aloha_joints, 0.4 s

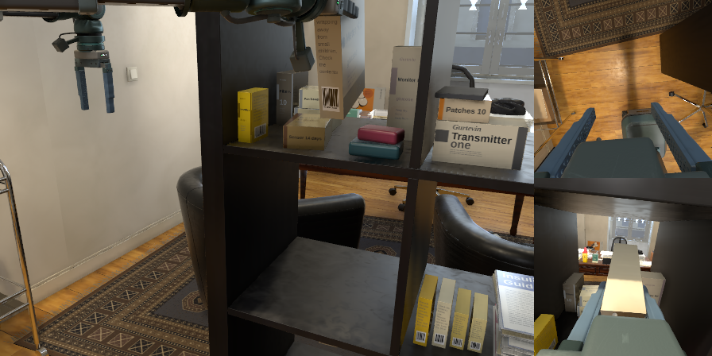R joints 39 65 65 81 -42 -84, 701 -492 1333, 99 5 -10, 5 -100 0, 41. L joints 0 162 180 0 -90 0, 794 169 1120, 0 0 -100, 0 -100 0, 80. Torso joints 870. Camera -14 -758 1308, 84 45 -31, 48 -88 0
[0.000, 0.162, 0.180, 0.000, -1.572, 0.000, 1.00, 0.680, 0.065, 0.065, 1.419, -0.733, -1.461, 0.52, 0.870]

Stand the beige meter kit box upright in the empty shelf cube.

[0.000, 0.162, 0.180, 0.000, -1.571, 0.000, 1.00, 0.822, 0.030, 0.030, 1.433, -0.874, -1.484, 0.44, 0.870]
